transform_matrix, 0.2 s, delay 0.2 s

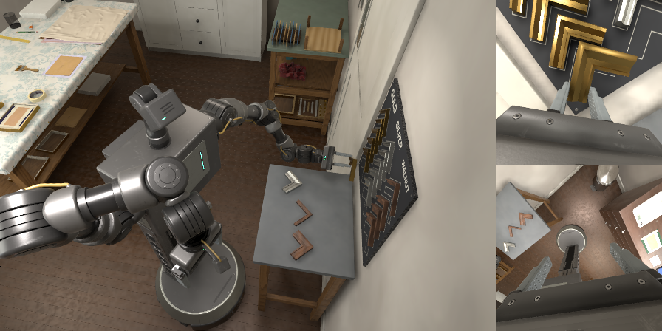R 394 -233 1476, 0 0 -100, 0 -100 0, 110. L 525 622 1035, 96 19 18, 26 -66 -71, 35. Base. Camera 643 -410 2198, -34 52 -79, 84 54 -1
right matrix: 1.000 0.000 0.000 0.394 0.000 -1.000 0.000 -0.233 0.000 0.000 -1.000 1.476; gripper: 0.110
left matrix: 0.020 0.262 0.965 0.525 -0.728 -0.658 0.194 0.622 0.685 -0.706 0.177 1.035; gripper: 0.035
base: 0.000 0.000 0.000

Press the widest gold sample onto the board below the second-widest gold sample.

right matrix: 1.000 0.000 0.000 0.393 0.000 -1.000 0.000 -0.233 0.000 0.000 -1.000 1.476
left matrix: 0.018 0.265 0.964 0.533 -0.729 -0.657 0.194 0.626 0.684 -0.706 0.181 1.035; gripper: 0.000
